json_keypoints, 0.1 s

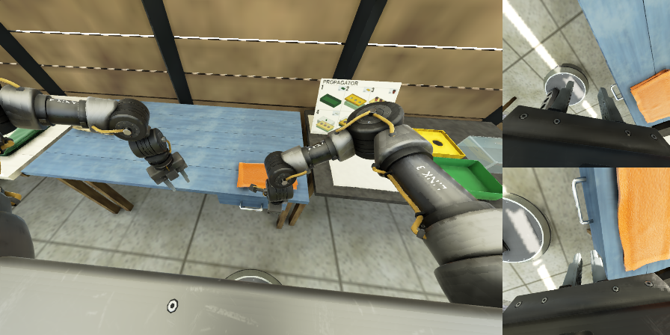R 445 -55 865, 24 0 -97, 97 -1 24, 17. L 444 307 973, 0 -9 -100, 70 -71 6, 46. Base. Head 5 52. Camera 125 7 1511, 61 5 -79, 9 -100 0
{"right": {"points": [416.5, -54.9, 981.5, 427.1, -55.3, 860.5, 463.0, -55.6, 869.4]}, "left": {"points": [444.3, 317.7, 1092.2, 467.1, 283.3, 974.8, 420.8, 330.2, 970.6]}, "base": [0.0, 0.0, 0.000], "head": [0.087, 0.908]}

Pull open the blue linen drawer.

{"right": {"points": [401.2, -37.0, 963.8, 418.8, -37.7, 843.5, 456.9, -38.0, 855.7]}, "left": {"points": [444.0, 317.5, 1092.4, 466.9, 283.1, 975.0, 420.6, 330.0, 970.8]}, "base": [0.2, 0.0, 0.000]}
